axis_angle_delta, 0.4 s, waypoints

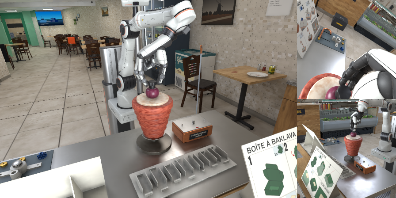R 538 -49 335, 3 -1 -100, -39 -92 0, 33, tips 25 38 177, 35 92 179, 8 92 178, -14 60 79, -31 59 72. Camera 1181 -394 571, -82 41 -40, 46 88 -4

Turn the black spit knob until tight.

position: 0.1 0.0 -0.2; rotation: 0.42 0.71 0.57 0.7; gripper: 4.2; thumb: 0.0 -0.5 0.0; index: -0.1 0.6 0.0; middle: 0.0 0.6 0.0; ring: 0.0 0.0 0.1; little: 0.1 0.0 0.0
